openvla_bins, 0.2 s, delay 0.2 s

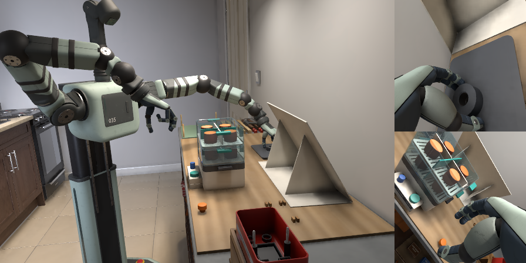R -115 -10 945, 6 98 21, 97 -11 21, 49, tips 13 8 104, 20 70 105, 6 70 105, -9 33 55. L 356 76 1440, 5 97 22, -71 -12 69, 58, tips 12 -4 104, 20 -74 105, 5 -74 105, -8 -33 55. Base. Camera 462, -6 -97 -23

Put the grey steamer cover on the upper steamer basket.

128 128 128 128 128 128 156 128 128 128 128 128 128 128 128 128 128 128 128 128 128 128 128 128 128 102 128 124 128 128 134 128 128 133 128 128 128 128 128 128 128
